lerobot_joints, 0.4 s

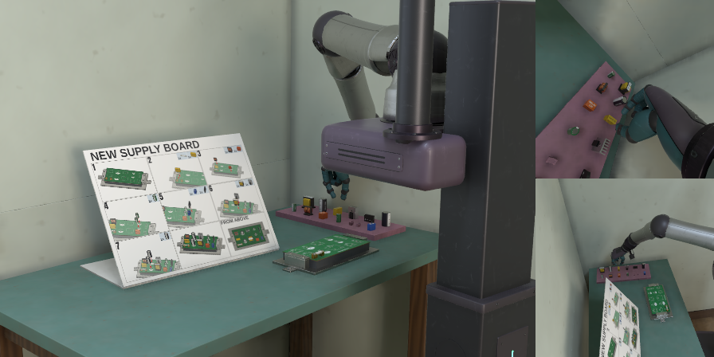R joints 16 82 -36 63 -74 -37 66, 641 -340 71, 2 -20 -98, 99 13 0, 10, tips 15 29 124, 15 64 125, 7 44 74, -10 40 66, -22 39 59. Torso joints 865. Base. Camera -822 1010 513, 78 -59 -20, -60 -80 0
{"j1.pos": 16.1, "j2.pos": 82.2, "j3.pos": -36.3, "j4.pos": 63.4, "j5.pos": -74.1, "j6.pos": -37.0, "j7.pos": 66.3, "grip.pos": 10, "thumb_x.pos": 14.5, "thumb_y.pos": 29.1, "thumb_z.pos": 124.0, "index_x.pos": 15.0, "index_y.pos": 64.2, "index_z.pos": 125.4, "middle_x.pos": 6.6, "middle_y.pos": 43.9, "middle_z.pos": 73.9, "ring_x.pos": -9.7, "ring_y.pos": 39.8, "ring_z.pos": 65.9, "little_x.pos": -21.7, "little_y.pos": 38.9, "little_z.pos": 59.4, "t1.pos": 864.7, "forward.pos": 0.0, "left.pos": 0.0, "turn_left.pos": 0.0}

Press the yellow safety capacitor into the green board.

{"j1.pos": 16.6, "j2.pos": 84.0, "j3.pos": -35.8, "j4.pos": 61.7, "j5.pos": -73.2, "j6.pos": -36.4, "j7.pos": 65.8, "grip.pos": 10, "thumb_x.pos": 14.5, "thumb_y.pos": 29.0, "thumb_z.pos": 124.0, "index_x.pos": 14.8, "index_y.pos": 64.3, "index_z.pos": 125.5, "middle_x.pos": 6.6, "middle_y.pos": 43.8, "middle_z.pos": 73.3, "ring_x.pos": -9.7, "ring_y.pos": 39.7, "ring_z.pos": 65.8, "little_x.pos": -21.5, "little_y.pos": 38.8, "little_z.pos": 59.4, "t1.pos": 864.6, "forward.pos": 0.0, "left.pos": -0.1, "turn_left.pos": 0.0}
